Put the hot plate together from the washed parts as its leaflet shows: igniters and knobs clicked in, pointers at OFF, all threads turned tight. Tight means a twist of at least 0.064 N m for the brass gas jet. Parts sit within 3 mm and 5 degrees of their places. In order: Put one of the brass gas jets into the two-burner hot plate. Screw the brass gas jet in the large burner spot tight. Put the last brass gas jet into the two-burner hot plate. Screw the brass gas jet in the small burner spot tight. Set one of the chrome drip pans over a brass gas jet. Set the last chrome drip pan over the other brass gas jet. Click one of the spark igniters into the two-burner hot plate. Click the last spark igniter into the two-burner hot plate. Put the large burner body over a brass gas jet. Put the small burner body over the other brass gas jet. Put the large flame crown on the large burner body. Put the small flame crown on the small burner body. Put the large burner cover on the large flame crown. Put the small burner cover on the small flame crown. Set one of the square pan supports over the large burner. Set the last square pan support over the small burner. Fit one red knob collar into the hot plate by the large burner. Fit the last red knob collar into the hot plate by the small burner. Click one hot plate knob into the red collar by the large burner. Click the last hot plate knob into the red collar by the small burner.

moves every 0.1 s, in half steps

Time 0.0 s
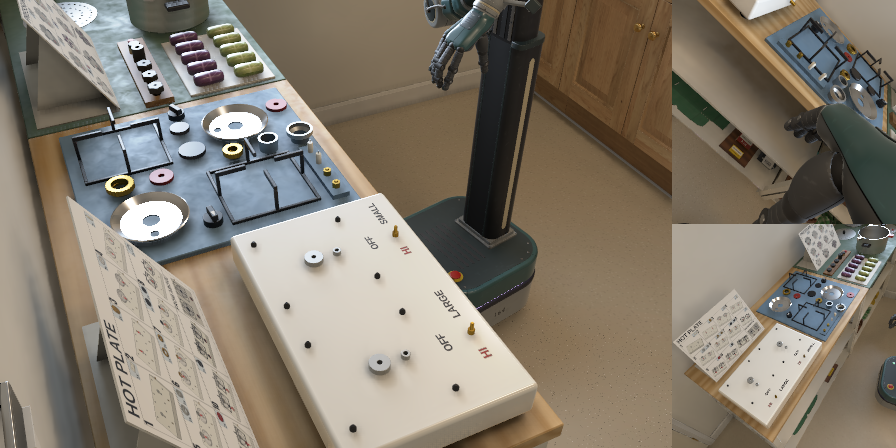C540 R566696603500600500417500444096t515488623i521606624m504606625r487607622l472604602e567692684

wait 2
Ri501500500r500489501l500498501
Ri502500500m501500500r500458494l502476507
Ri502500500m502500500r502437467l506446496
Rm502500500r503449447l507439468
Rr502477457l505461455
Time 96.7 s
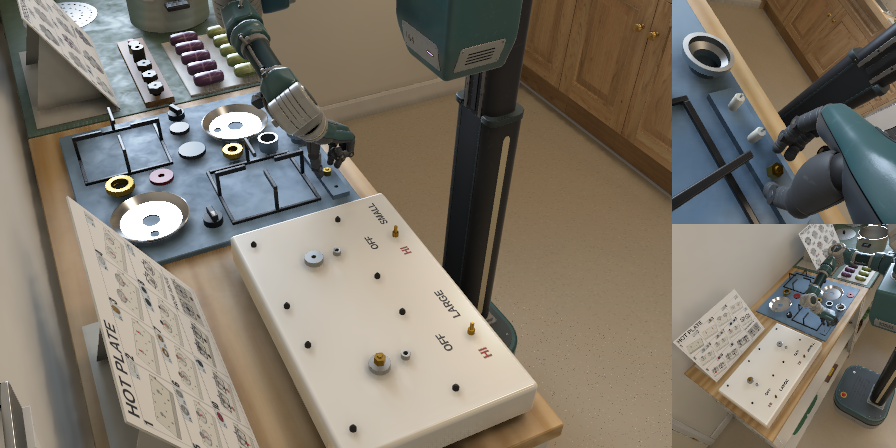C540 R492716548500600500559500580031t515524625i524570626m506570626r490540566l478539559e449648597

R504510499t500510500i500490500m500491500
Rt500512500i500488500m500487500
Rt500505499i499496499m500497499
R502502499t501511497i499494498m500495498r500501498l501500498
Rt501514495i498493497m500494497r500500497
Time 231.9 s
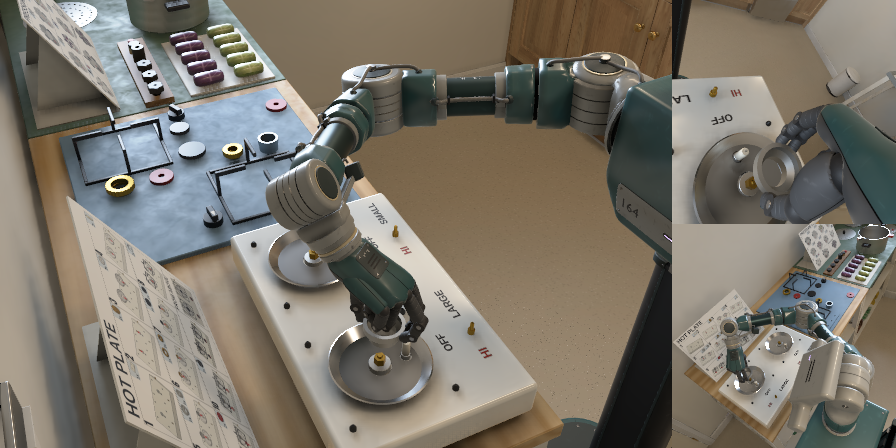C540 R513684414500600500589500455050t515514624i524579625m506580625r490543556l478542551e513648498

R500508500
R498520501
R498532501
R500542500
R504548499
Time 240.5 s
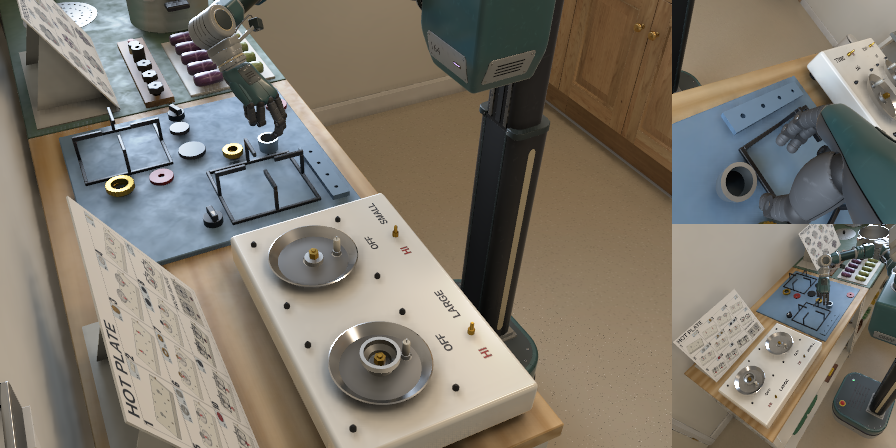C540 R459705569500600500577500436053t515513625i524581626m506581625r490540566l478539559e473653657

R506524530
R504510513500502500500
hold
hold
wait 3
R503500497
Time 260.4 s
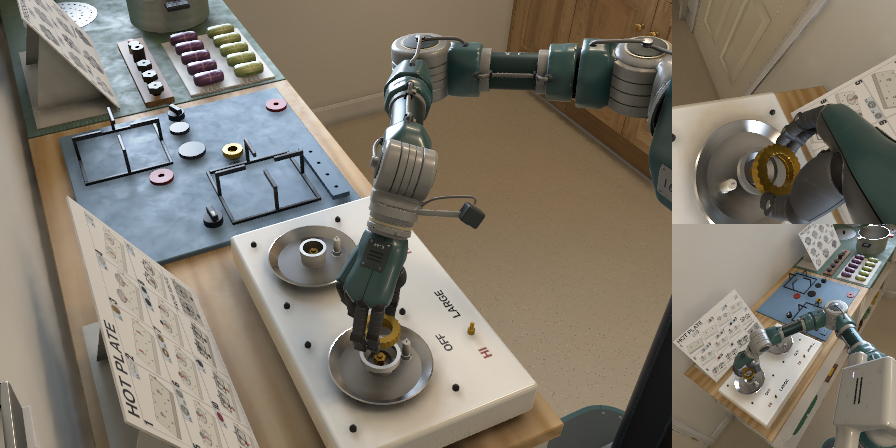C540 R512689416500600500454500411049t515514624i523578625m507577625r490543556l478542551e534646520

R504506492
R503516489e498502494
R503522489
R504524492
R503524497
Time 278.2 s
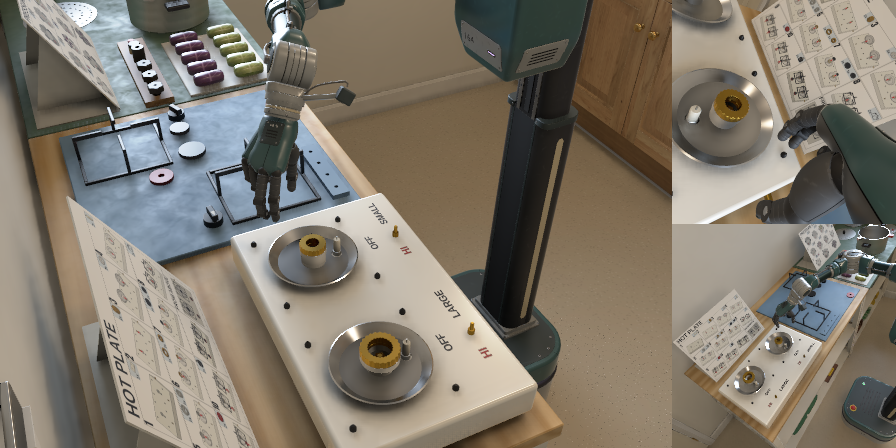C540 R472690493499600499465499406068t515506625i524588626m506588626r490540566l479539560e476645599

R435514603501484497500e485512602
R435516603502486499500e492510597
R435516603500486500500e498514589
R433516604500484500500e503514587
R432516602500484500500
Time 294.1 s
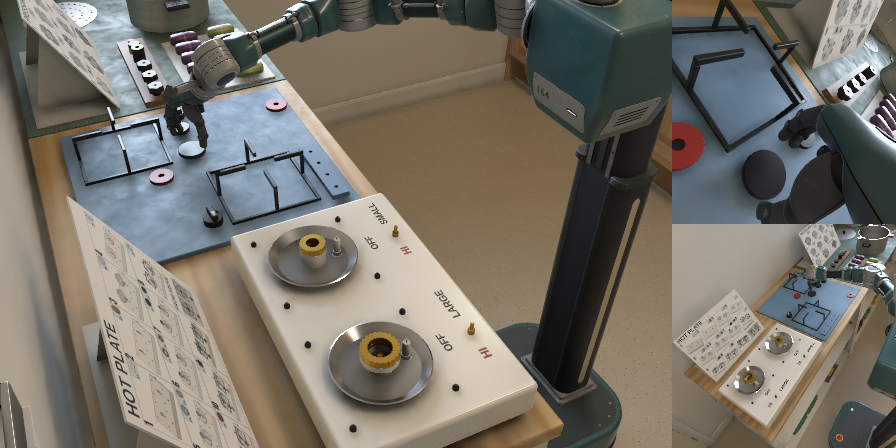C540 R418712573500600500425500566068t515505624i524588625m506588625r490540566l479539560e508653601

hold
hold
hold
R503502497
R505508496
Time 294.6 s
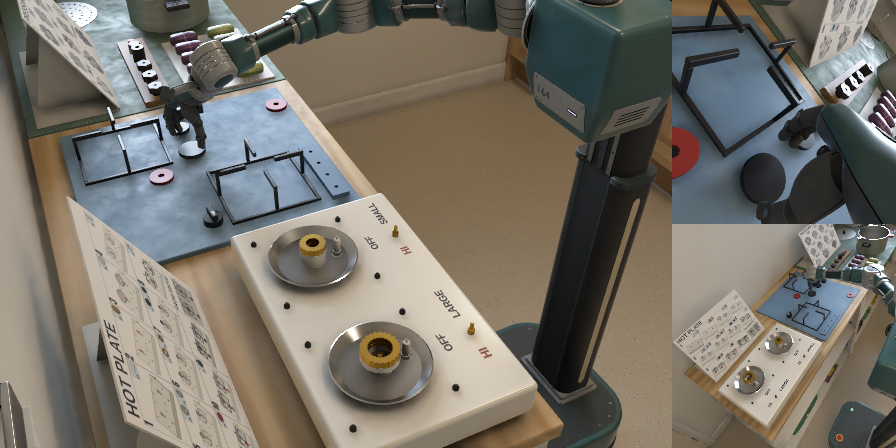C540 R417713573500600500426500567068t515505624i524588625m506588625r490540566l479539560e508653601

R507520496
R507528496
R505526496
R503520497t500504500i500496500m500497500
R504512499t500506500i500494500m500495500
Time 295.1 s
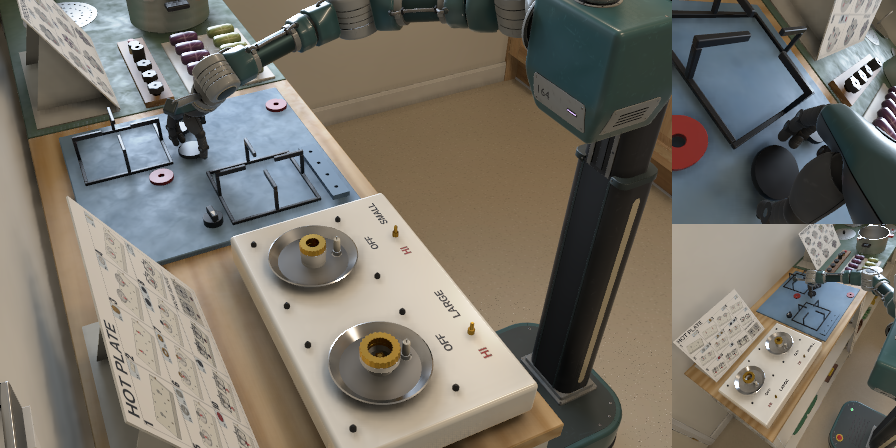C540 R418719572500600500426500567065t515507624i524586625m506587625r490540566l479539560e508656600

Rt500506500i500494500m500495500
R502498499t500506500i500494500m500495500
R502498499t500505500i500495500m500495500
Rt500499500i500495500m500495500
Rt500501500i500499500m500499500
Rt500507500i500498500m500498500r500500499l500500499
Rt501515499i500496500m500497499r500500497l500500497
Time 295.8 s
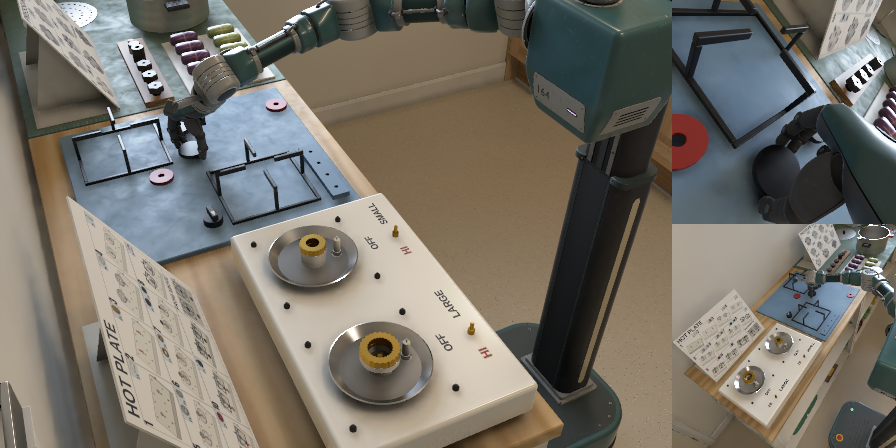C540 R418720573500600500426500567055t515510624i524579625m506580625r490540566l479539559e508656600

Rt501517499i499494500m500494499
Ri499493499r500500497l501501497
R502496499t501515498i499491499m500492498r500500497l501501498
Rl501501498
R504496499r500500497l500500498
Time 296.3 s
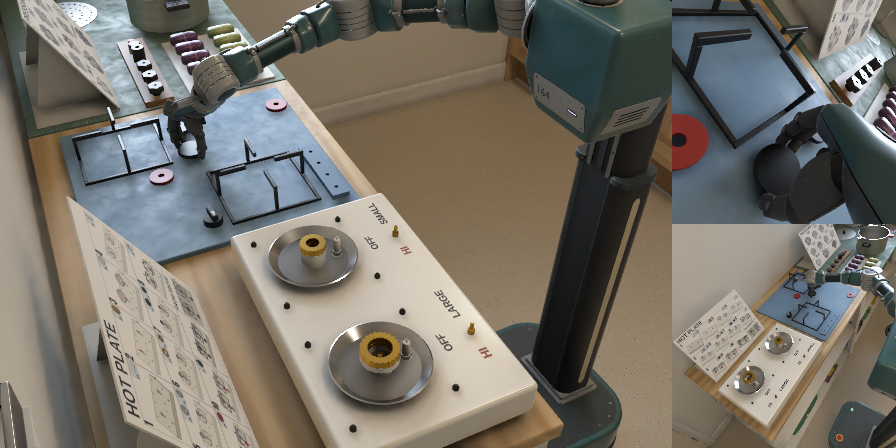C540 R418719573500600500426500567052t515513624i524579625m506580625r490540561l479540555e508656599

Rl500500498
Rr500501497l500500498
hold
Ri499492499r500501498l500501498
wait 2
R504484499m500493499r500501499l500501499
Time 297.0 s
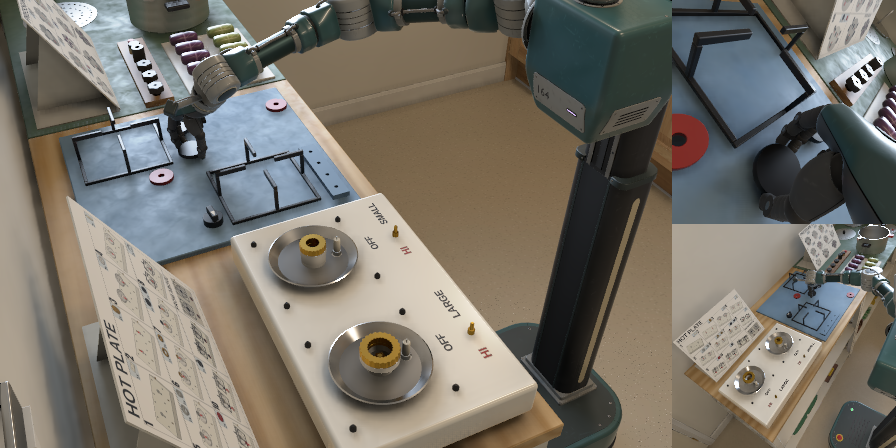C540 R418719572500600500426500567052t515513624i524579625m506580625r490541557l478541551e508656600

R505472496
R513454481500494500500
R523442461500488500500r499501499e499476509
R537436439500480500500e500470513
R550438421500474500500
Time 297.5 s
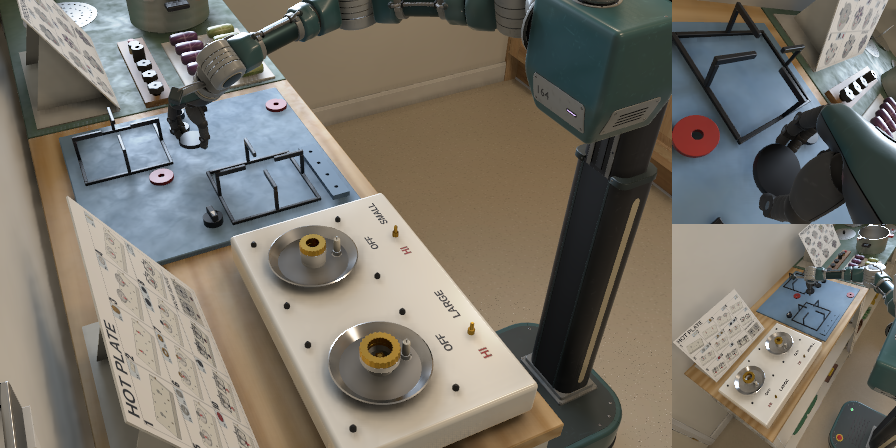C540 R422708565500600500421500561052t515513624i524579625m506580625r490542556l478542551e508651603

R556446408500470500500
R557452403499470498500
R559464398499468498500
R562472393499466498500
R562478393500464500500e488494477
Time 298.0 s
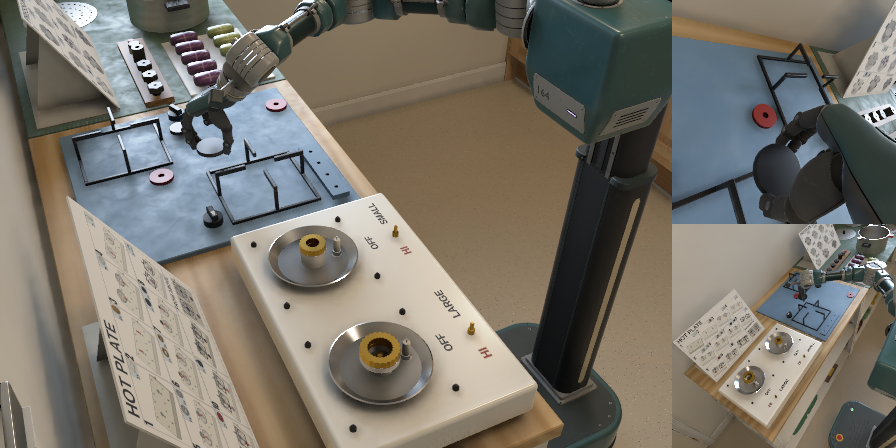C540 R437697540500600500407500536052t515513624i524579625m506580625r490543556l478542551e507649601

R562480393500464500500e487492473
R562482395499466498500e484494463
R564482395499466498500
R562480395500466500500
R562480395500466500500
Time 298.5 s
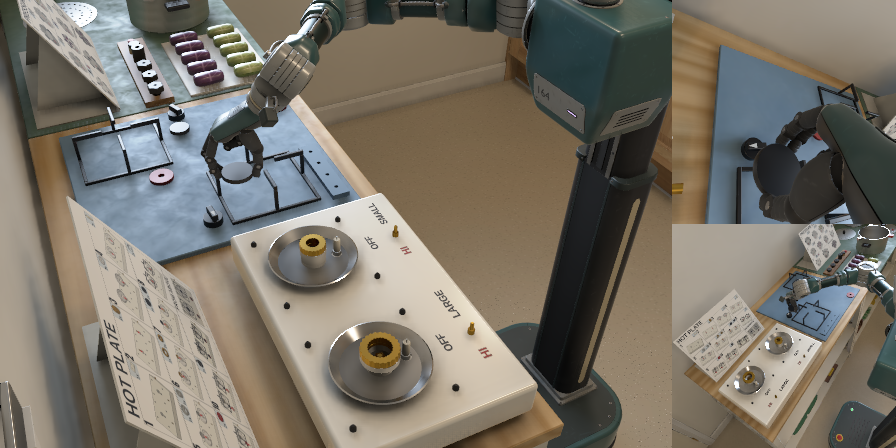C540 R453693513500600500400500505052t515513624i524579625m506580625r490543556l478542551e503648591

R562482393500466500500e484498444
R564482393500464500500e485494442
R562484395499464498500e487492441
R562488395497466499500
R562494395498466501500
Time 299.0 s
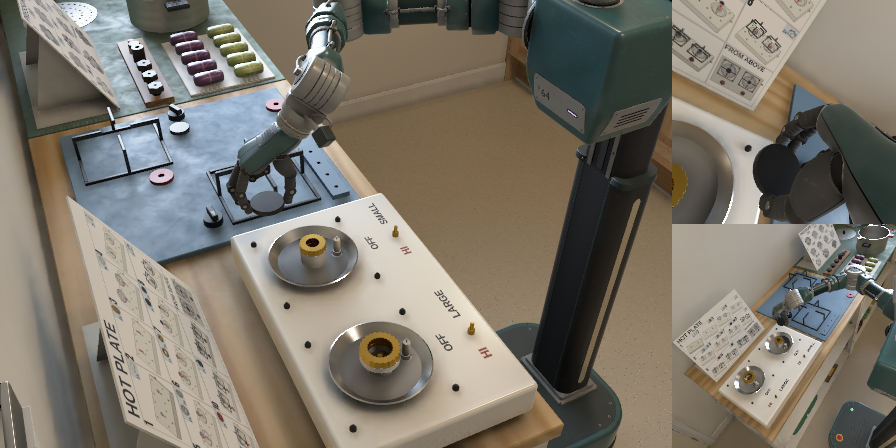C540 R469689485500600500404500473052t515513624i524579625m506580625r490543556l478542551e500647575

R564496393500464500500
R564498393500464500500e498502425
R564498395500466500500e502496422
R562498395498466501500e506500422
R562496395498466501500e510498417
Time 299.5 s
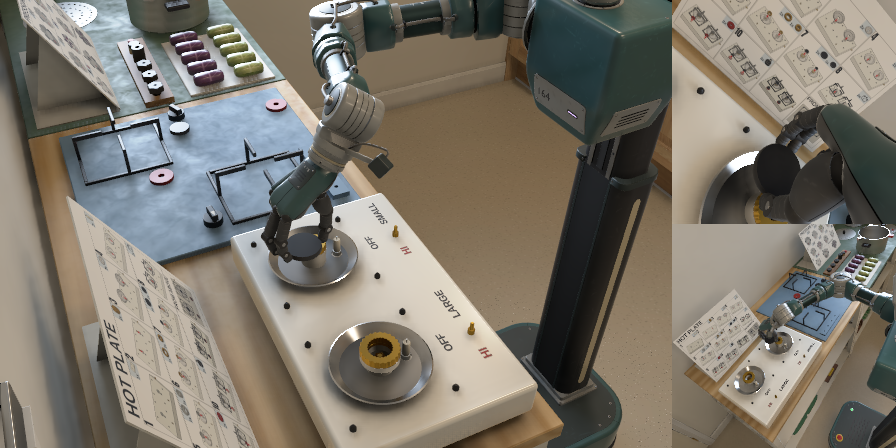C540 R485689457500600501417500444052t515513624i524579625m506580625r490543556l478542551e500647554

R562498395498466501500
R562498395500466500500
R564498393500464500500
R562498393498464501500e531500416
R560498400497468499500e535496419
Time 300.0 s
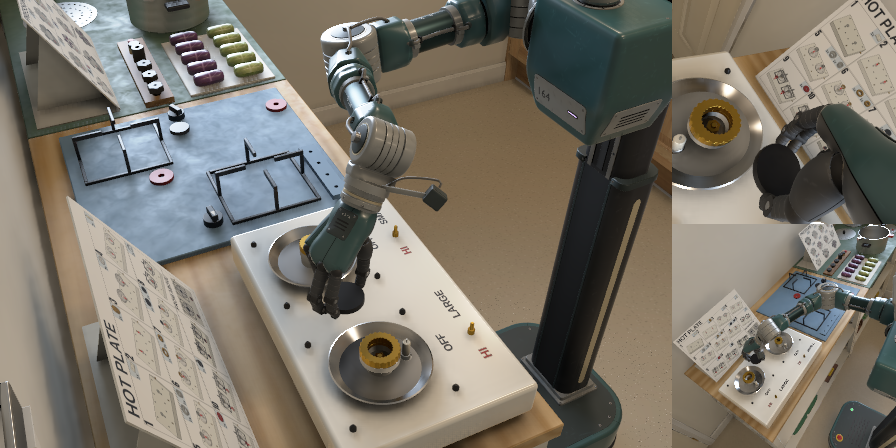C540 R502689429500600501439501421052t515513624i524579625m506580625r490543556l478542551e506647532

R555496410498470501500e536484423
R543498431498478501500e530480444
R527496455498486501500e522486463
R513498481e511494482
R505498496498498501500
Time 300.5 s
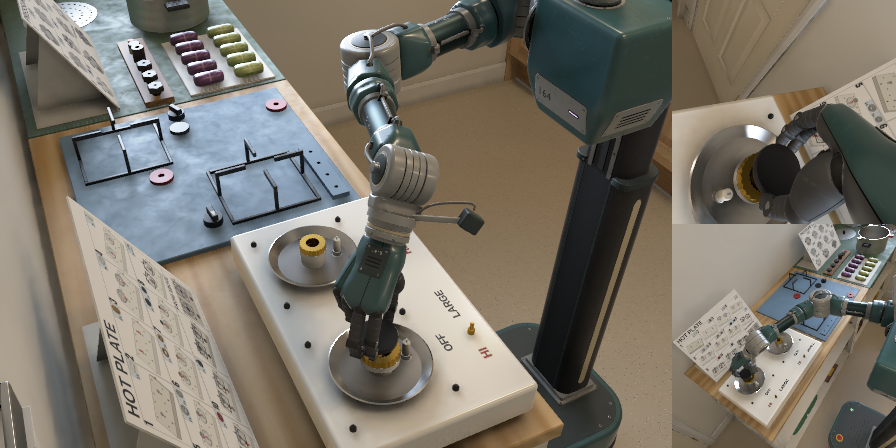C540 R511689413500600501454501411052t515513624i524579625m506580625r490543556l478542551e513644518

hold
hold
hold
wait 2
R501500504
Rt500515498
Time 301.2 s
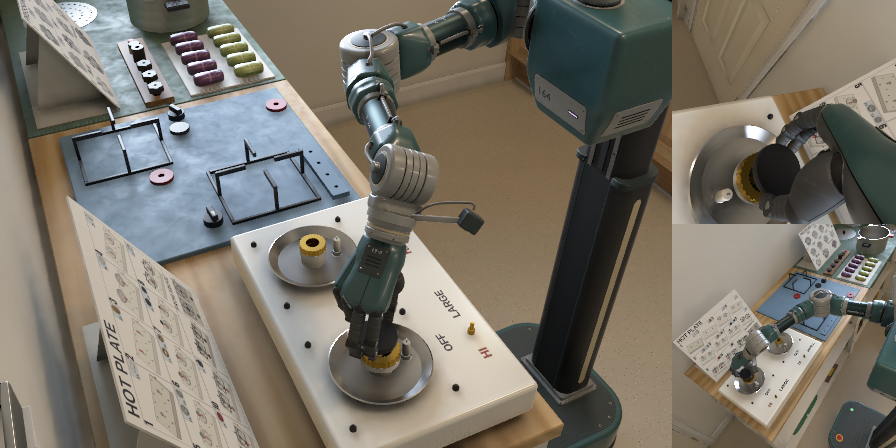C540 R511689414500600500454500411052t515513624i524579625m506580625r490543556l478542551e513644519

R501498502
hold
hold
R504500501
R507504502
R509510501
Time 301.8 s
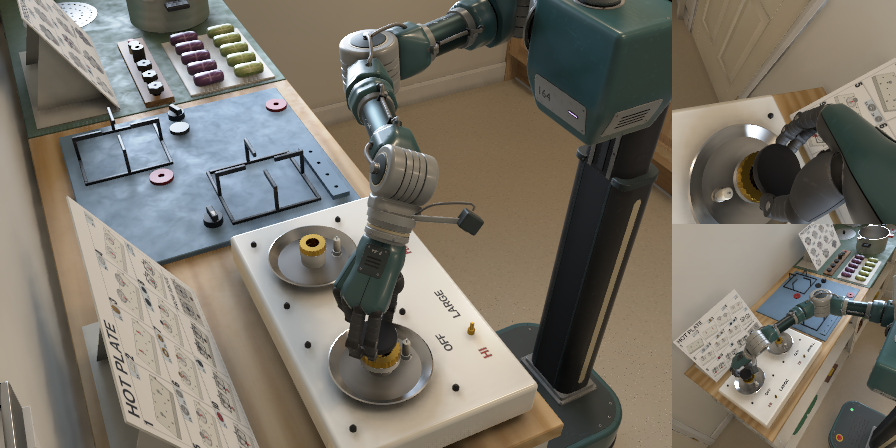C540 R511689414500600500454500411052t515513624i524579625m506580625r490543556l478542551e513644519

R509514503
R507516502
R505516503
R503512501
R503508501
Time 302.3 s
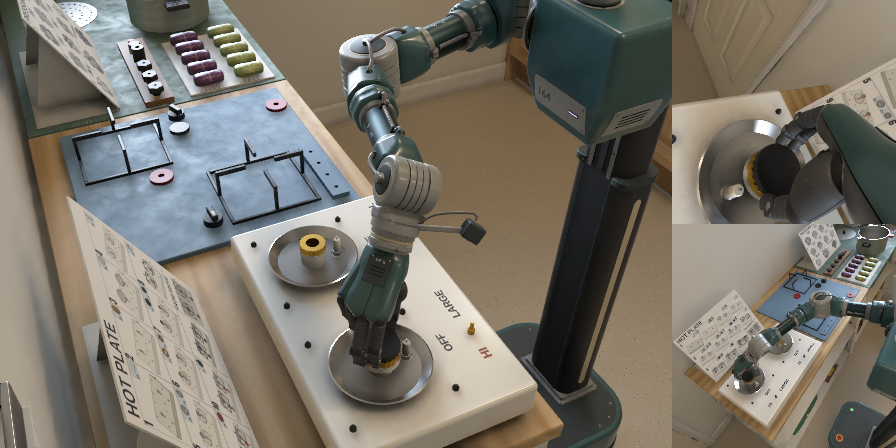C540 R512694414500600500454500411052t515513624i524579625m506580625r490543556l478542551e513647519

hold
hold
hold
R504498501
R504500499t501512499i500494499m500494499
R504502499t500504500i500498500m500498500
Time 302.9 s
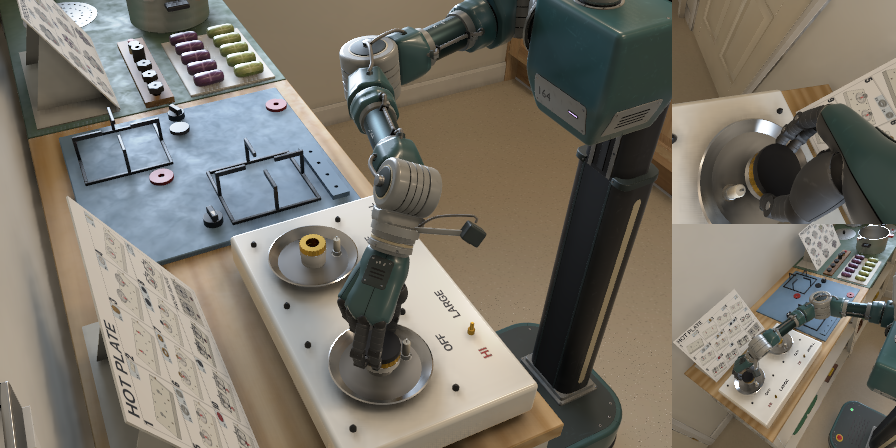C540 R512695414500600500454500411052t515513624i524579625m506580625r490543556l478542551e513647519

R503502501t500499500i500501500m500501500
R503502501t500499500i500502500
Rt500498500i500502500m500502500
R503500501t500498500i500502500m500502500
R503498503t500495500i500506500m500506500r500499502l500499501
R503496503t500495500i500506500r501497503l501497503
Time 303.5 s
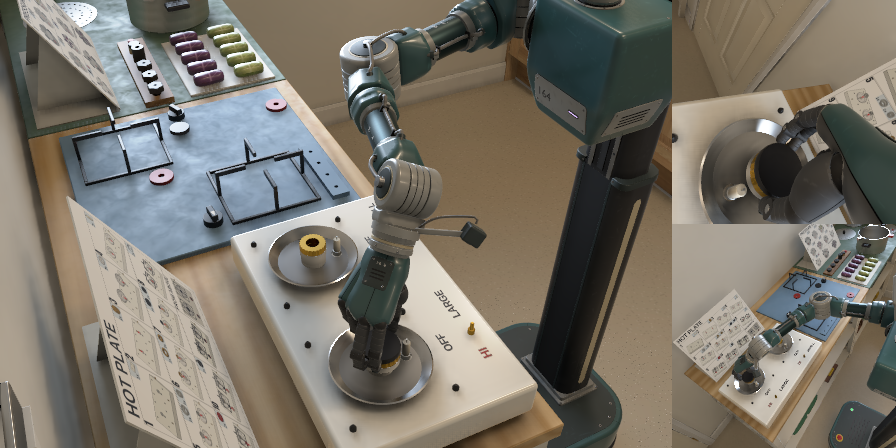C540 R513695414500600500454500411060t515509624i524583625m506584625r490542556l478542551e513647519

Rr500498506l500499504
Rr500499504l501498504
Rr500500503l501499505
Rr500501504
R503488501l500500503
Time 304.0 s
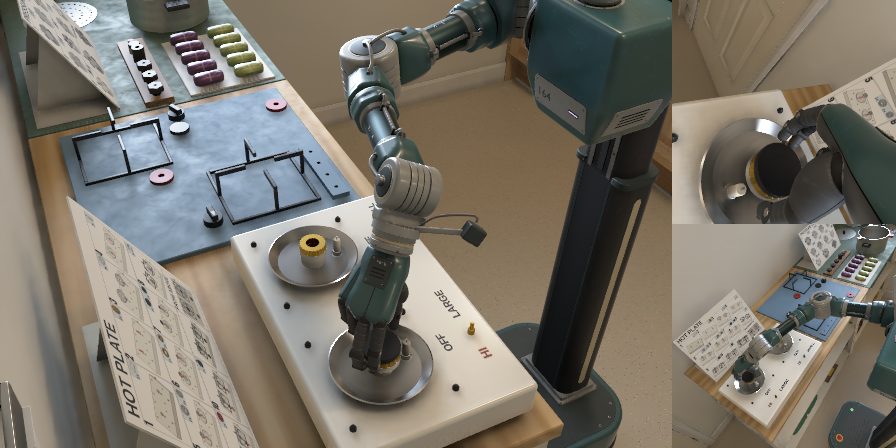C540 R513695414500600500454500411068t514505624i524588625m506588625r490540563l479539558e513647519

R501476504r500500502
R493466517500504500500r500500502l500500501
R482466535500508500500t501503500i500497500m500497500
R464474564500516500500t501505500i500495500m500495500r500500501e470482550
R452488585500520500500i500495500m500495500e463490573
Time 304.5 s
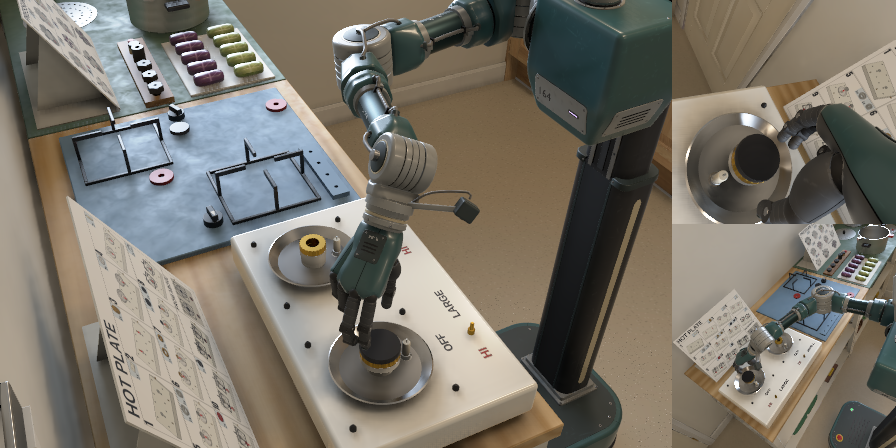C540 R509688421500600500448500414063t515507624i524585625m506585625r490541566l478539559e509643526

R445498600502524499500t500505500i500496500m500496500e463498586
R442504605502526499500e467504593
R440502606500526500500t500508500i499496500m500496499r500500498l501500498e472502595
R443504607502526499500t500501500i500499500m500499500r500499500l501500500e478498594
R444506605502528499500r500500501l500500501
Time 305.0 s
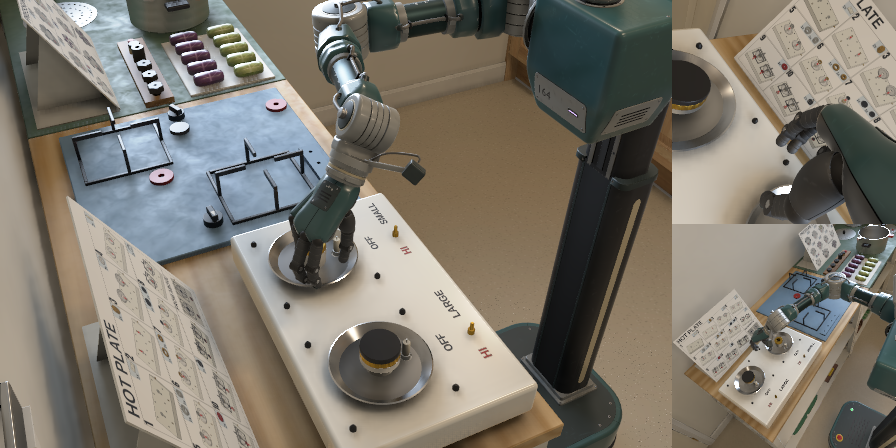C540 R492688449500600500430499428050t515515624i524580625m506580625r490540565l479539558e500643550

R443504603502528499500i500502500r500500501
R441502603500526500500i500501500
R442504605502526499500e501502586
R442506605502526499500e505498587
R443506603503526501500e509498579
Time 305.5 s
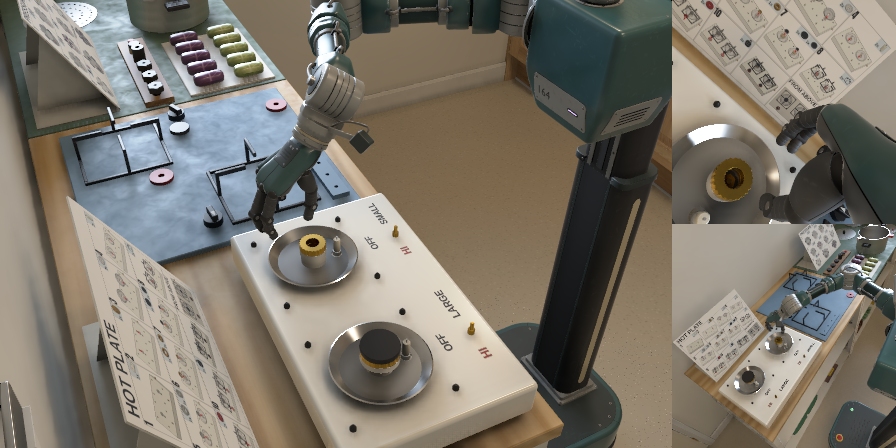C540 R476689476500600500415500448054t515512624i524581625m506581625r490540566l478539560e499644574

R443506603501526502500e513502578
R441506603500526500500e516498575
R442508605502526499500
R442508605502526499500
R443510603500526500500
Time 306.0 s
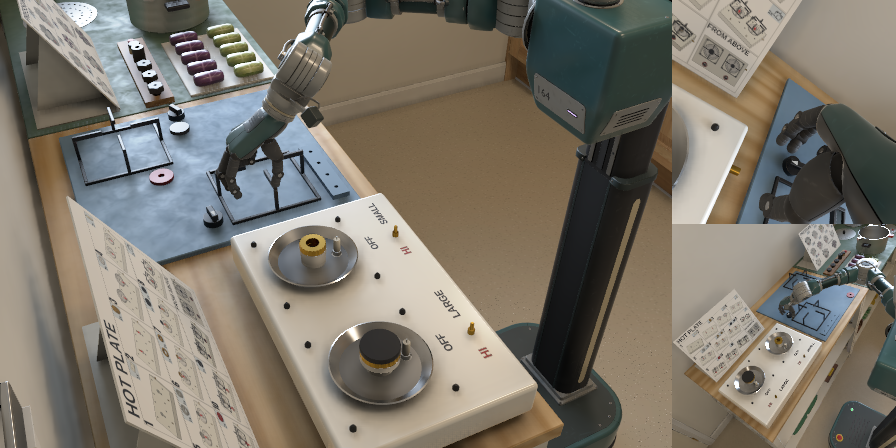C540 R460691504500600500405500469054t515512624i524581625m506581625r490540566l478539560e504644593

R443510603501528502500
R441508603501528502500e523496551
R441508603500526500500
R442508605500526500500
R444510605503526501500
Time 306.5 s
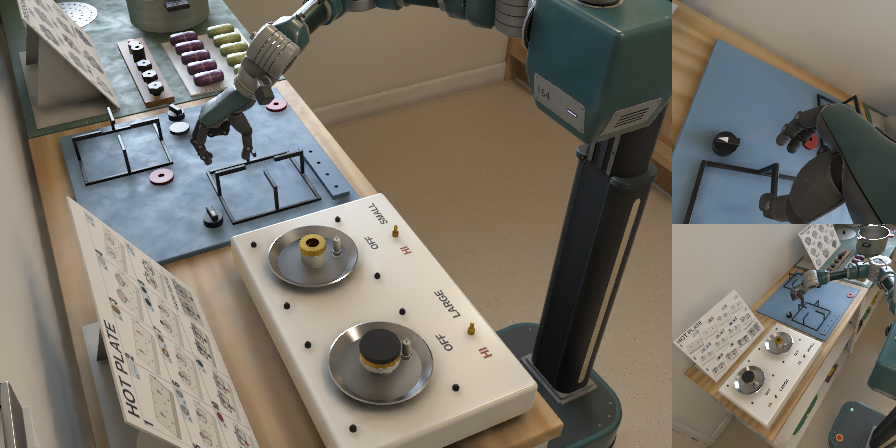C540 R444694532500600500400500493054t515512624i524581625m506581625r490540566l478539560e510644607

R441508603501526502500
R441508603501526502500e514496523
R442510605500528500500
R443508603500528500500
R444508605501526502500
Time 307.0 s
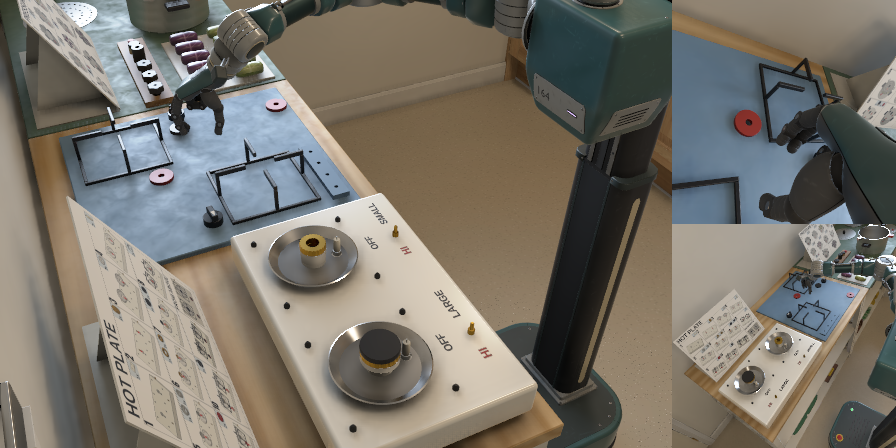C540 R427697559501600499402501518054t515512624i524581625m506581625r490540566l478539560e513644613

R444508605503526501500
R443510603503526501500
R443514597501526502500e487506479
R451528588501522502500e486508475
R461540574501518502500e482514470
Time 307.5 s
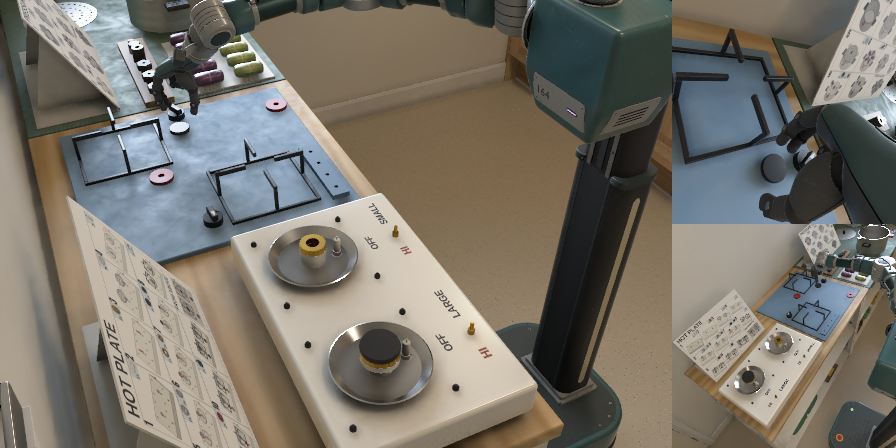C540 R412702586501600500408501539054t515512624i524581625m506581625r490540566l478539560e512646610

R473540551501514502500
R484530528501508502500
R496516512
hold
hold
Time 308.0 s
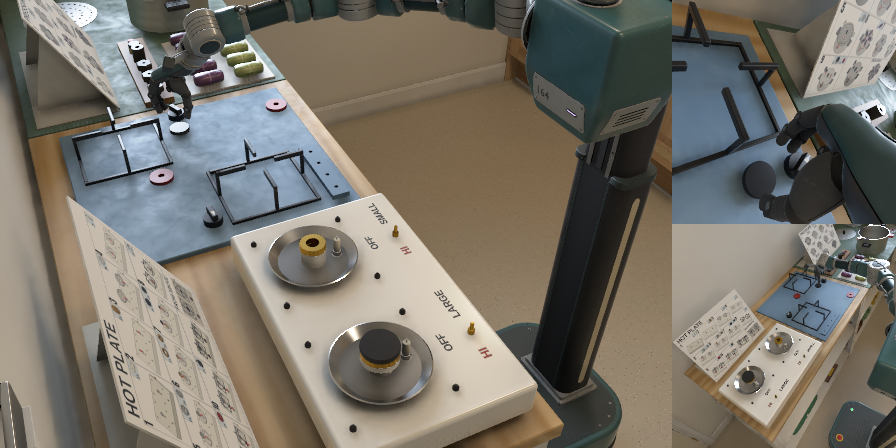C540 R407709594500600500411500545054t515512624i524581625m506581625r490540566l478539560e510649606

hold
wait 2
R504498494
R504496494
hold
hold
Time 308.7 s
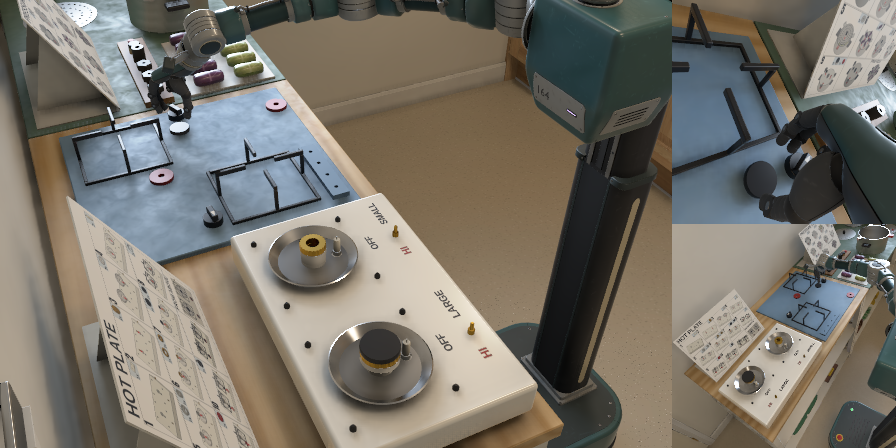C540 R407709593500600500411500545054t515512624i524581625m506581625r490540566l478539560e510649606

hold
R506510500
R508522499
R508536499
R506542500
R504536501
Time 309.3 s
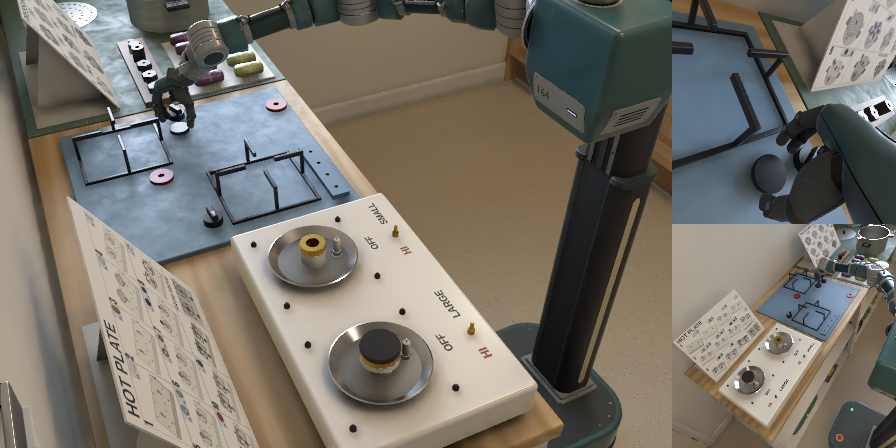C540 R408716594500600500411500545054t515512624i524581625m506581625r490540566l478539560e510651605

R504522499t500503500i500497500m500497500
R504510499t500505500i500495500m500495500
R504504499t500505500i500495500m500495500
Rt500505500i500495500m500495500
Rt500499500i500495500m500495500
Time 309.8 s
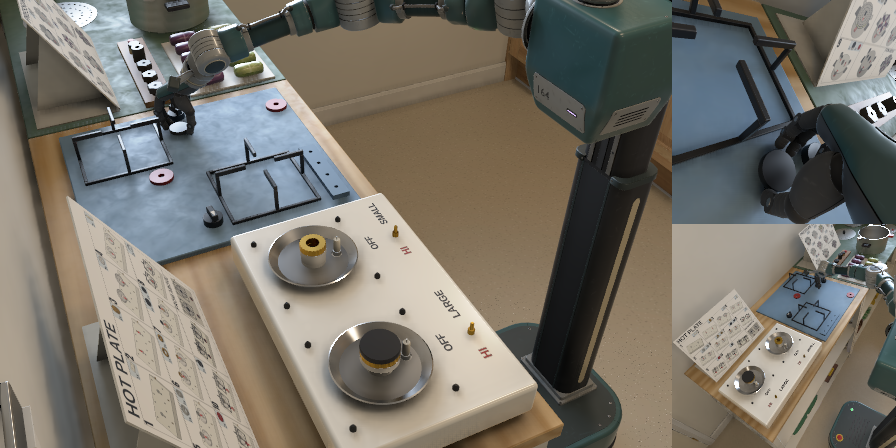C540 R408720594500600500411500545043t515517624i524576625m506575625r490540566l478539560e510653605

Ri500495500m500495500
Ri500495500m500499500
Ri500495500m500501500
Rt500502500i500499500m500499500
Rt500508499i500498499m500496499r500500499l501500499
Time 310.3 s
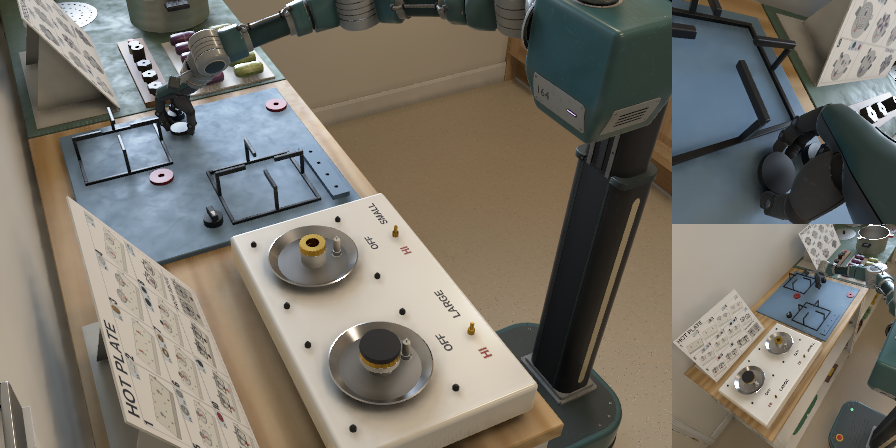C540 R408720594500600500411500545042t515515625i524570626m506572626r490540566l478539560e510653605

Rt501514498i499496499m500493498r500500497l501500497
R504496499t501512499
Rt501511499i499494499r500500497l501500497
Rm500494499r500500497l501500497
hold
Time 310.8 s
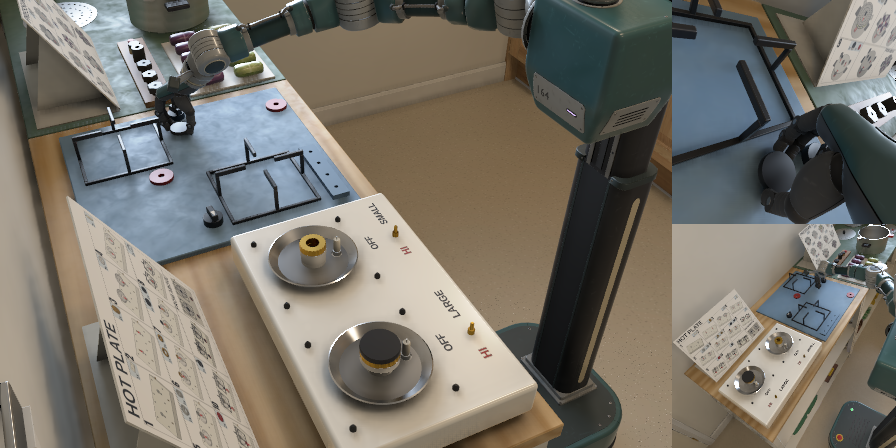C540 R408720594500600500411500545039t515517624i524570625m506571625r490540561l479539555e510653605

Rr500500497l500500498
Rr500500497l500500498
hold
Rt501512498m500494498r500501498l500501498
Ri499494499
Rr500501498
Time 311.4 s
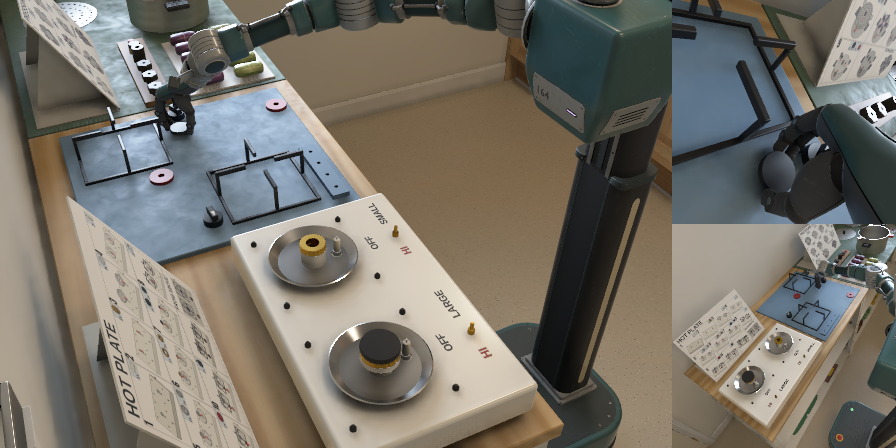C540 R408719594500600500411500545039t515517624i524570625m507571626r490541558l479540552e510653605

Rt501513498m499493498r499501499l500501499
Ri499493499
R506496498r500501499l500501499
Rr500502499l500501499
Rt500514498i500493498
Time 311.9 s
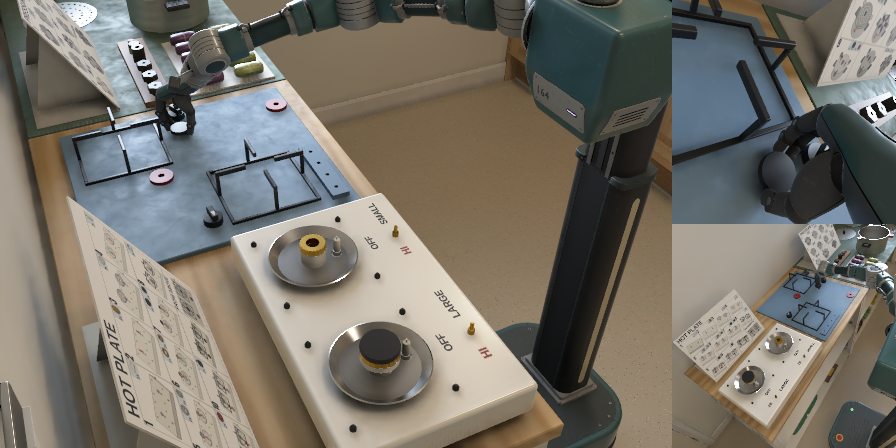C540 R408719594500600500411500545039t515517624i523570626m506571626r490542556l478541551e510653605

hold
hold
R504486499t501515497m500493497
R504472499
R506454498
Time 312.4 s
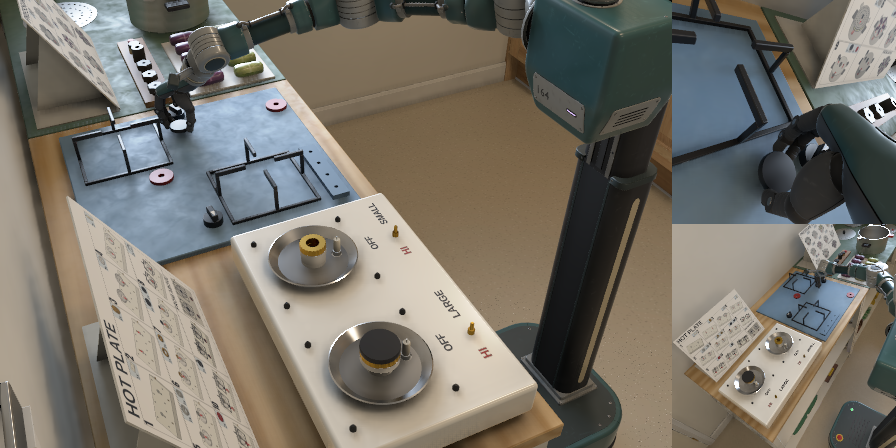C540 R408717593500600500411500545038t515517624i524570625m506571625r490543556l478542551e510652606

R510440492500498500500
R520440472500492500500
R532450450500484500500e512474523
R547464426500474500500
R559474409500468500500
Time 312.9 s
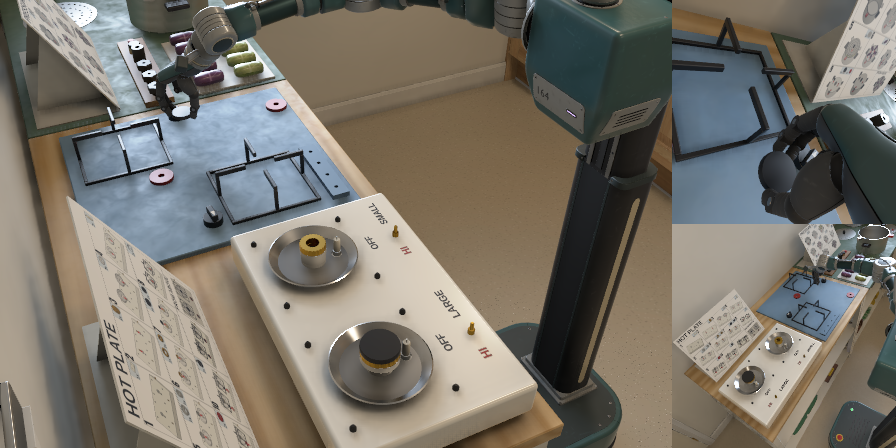C540 R414704584499600500406500535038t515517624i524570625m506571625r490543556l478542551e513646612

R564480401499464498500
R566484398499464498500
R566484398499462498500
R565484397499462498500
R565482397500464500500e496496495
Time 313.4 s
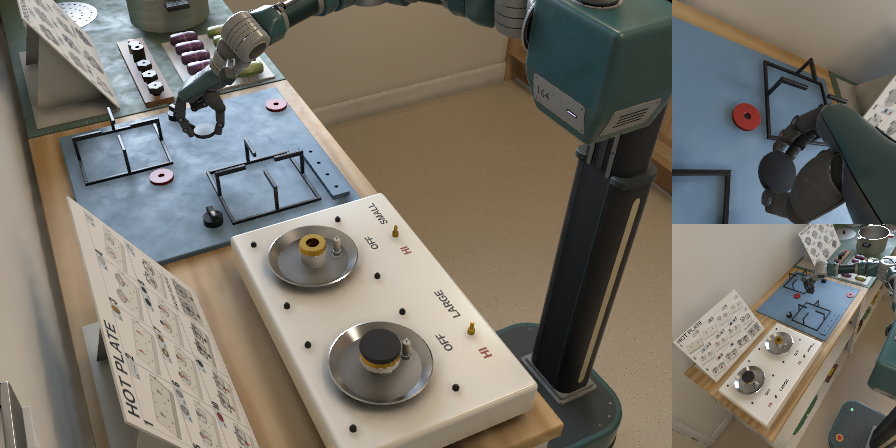C540 R430700558500600500400500503038t515517624i524570625m506571625r490543556l478542550e516646616

R567484396500464500500e493490492
R565482397499464498500
R566482398499464498500
R564482399499462498500
R566484398499462498500
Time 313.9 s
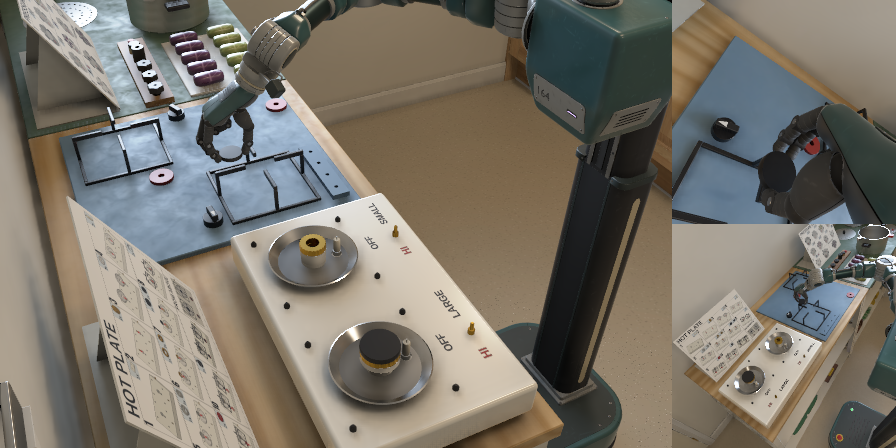C540 R447696532500600501405500470038t515517624i524570625m506571625r490543556l478542551e513645612

R566484398497464499500
R566484398498464501500e476494459
R566484398500464500500
R565480397500464500500t502515498i498492498
R563482397500464500500
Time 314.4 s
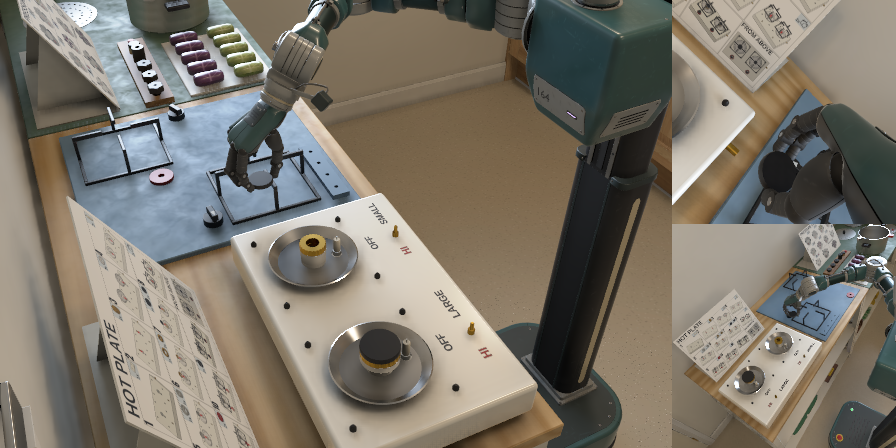C540 R464692505500600501420500441038t515517624i524570625m506571625r490543556l478542551e506644600

R564484399500464500500
R564486399498464501500e478494438
R566488398497464499500
R563492404499466498500
R557494412500468500500
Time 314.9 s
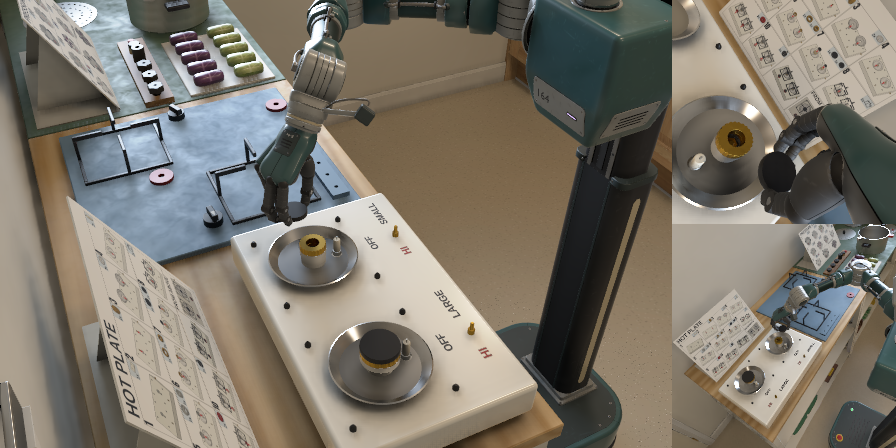C540 R480689479500600500443500418038t515517624i523570625m506570625r490543556l478542551e500643582

R544498435500476500500
R528498457498484501500
R515498480
hold
hold
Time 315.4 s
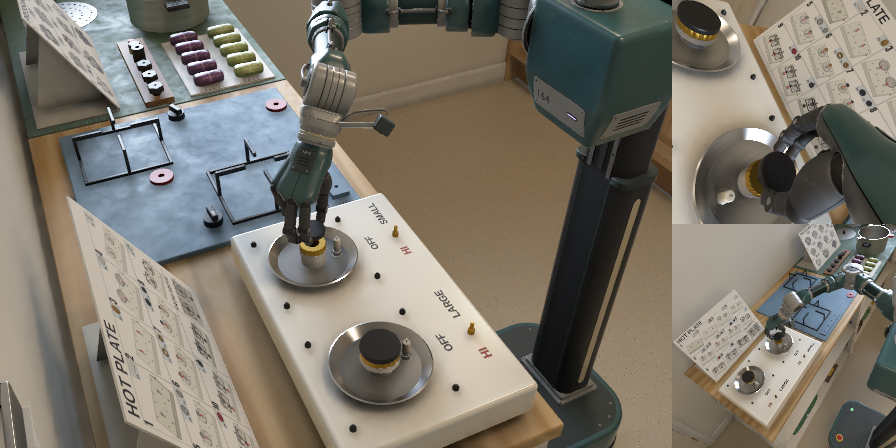C540 R487689469500600500454500411038t515517624i523570625m506570625r490543556l478542551e499644574

hold
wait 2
R504500499
R502502499
hold
Rt500515498m500493499
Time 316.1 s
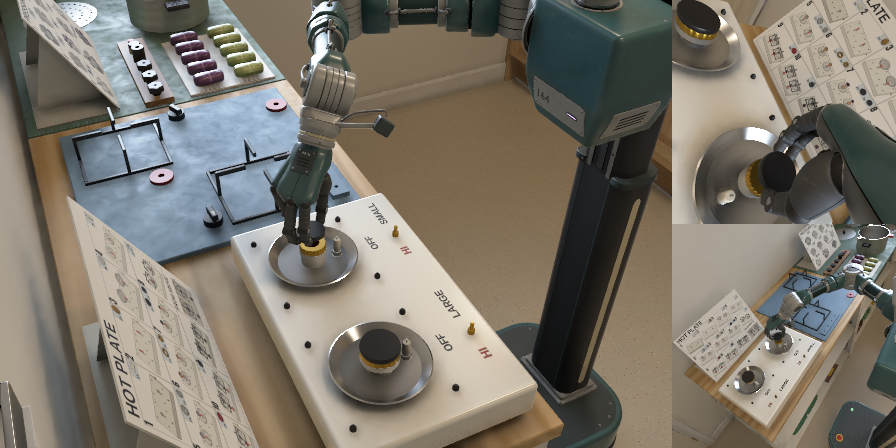C540 R487689469500600500454500411038t515517624i523570625m506570625r490543556l478542551e499645574

hold
hold
R504500499
R504504499
R504510501
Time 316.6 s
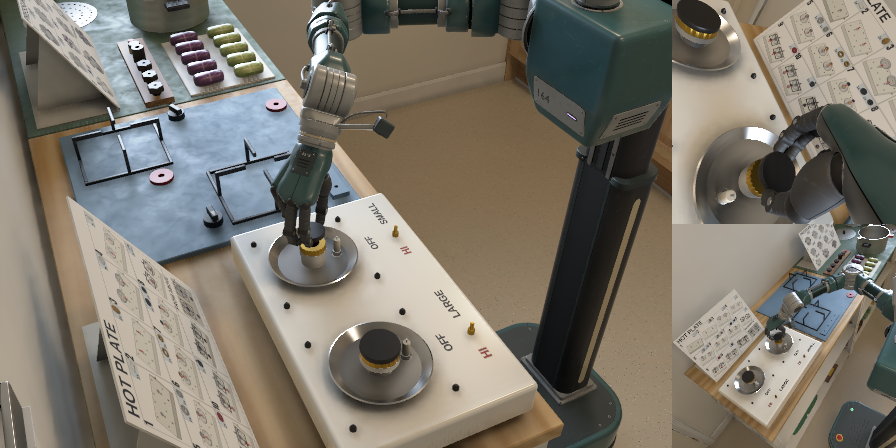C540 R487690469500600500454500411038t515517624i523570625m506570626r490543556l478542551e499645574

R504514501
R504516501
R504516501
R503512501
R502506499
